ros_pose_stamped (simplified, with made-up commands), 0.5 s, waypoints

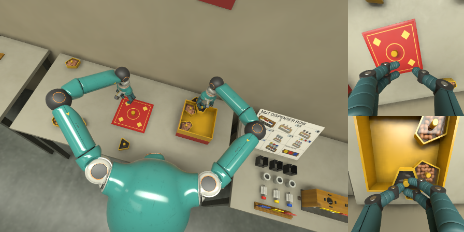R 544 -230 150, -2 3 -100, 6 100 3, 1, tips 0 -11 145, 12 12 147, -12 1 143. L 502 229 153, 1 0 -100, 40 92 0, 26, tips 0 22 146, 12 -21 146, -12 -21 147. Base. Camera -77 30 1208, 44 -8 -89, 11 -98 14
right_pose: {position: {x: 0.5439, y: -0.2302, z: 0.1496}, orientation: {x: -0.031, y: -0.999, z: -0.016, w: 0.012}}
right_gripper: {position: 0.0008}
right_thumb: {thumb_x: 0.0000, thumb_y: -0.0113, thumb_z: 0.1448}
right_index: {index_x: 0.0115, index_y: 0.0118, index_z: 0.1466}
right_middle: {middle_x: -0.0115, middle_y: 0.0014, middle_z: 0.1428}
left_pose: {position: {x: 0.5023, y: 0.2293, z: 0.1532}, orientation: {x: 0.205, y: 0.979, z: -0.001, w: 0.004}}
left_gripper: {position: 0.0258}
left_thumb: {thumb_x: 0.0000, thumb_y: 0.0218, thumb_z: 0.1456}
left_index: {index_x: 0.0115, index_y: -0.0212, index_z: 0.1464}
left_middle: {middle_x: -0.0115, middle_y: -0.0209, middle_z: 0.1465}
base: {forward: 0.0000, left: 0.0000, turn_left: 0.000}

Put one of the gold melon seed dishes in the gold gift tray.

right_pose: {position: {x: 0.5472, y: -0.2297, z: 0.1217}, orientation: {x: -0.030, y: -0.999, z: -0.016, w: 0.012}}
right_gripper: {position: 0.0000}
right_thumb: {thumb_x: 0.0000, thumb_y: -0.0022, thumb_z: 0.1408}
right_index: {index_x: 0.0115, index_y: -0.0022, index_z: 0.1406}
right_middle: {middle_x: -0.0115, middle_y: 0.0012, middle_z: 0.1426}
left_gripper: {position: 0.0257}
left_thumb: {thumb_x: 0.0000, thumb_y: 0.0227, thumb_z: 0.1457}
left_index: {index_x: 0.0115, index_y: -0.0213, index_z: 0.1464}
left_middle: {middle_x: -0.0115, middle_y: -0.0210, middle_z: 0.1464}
base: {forward: 0.0001, left: 0.0002, turn_left: 0.000}
